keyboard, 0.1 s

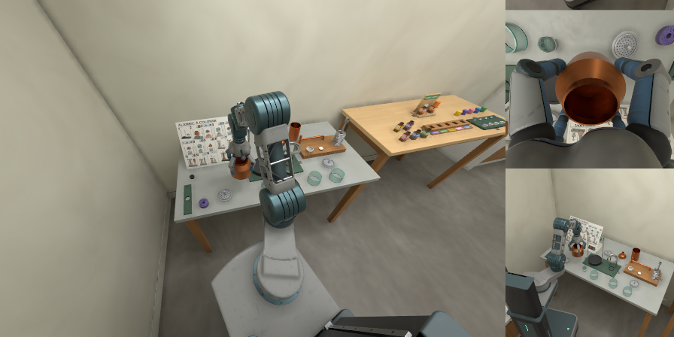R -63 652 617, -1 100 1, -85 -1 52, 114, tips 0 -65 157, 68 0 158, 0 68 158, -66 0 158. Base. Camera 837, 0 75 67, 100 0 0

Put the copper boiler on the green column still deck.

> d22 r1 w2 x15
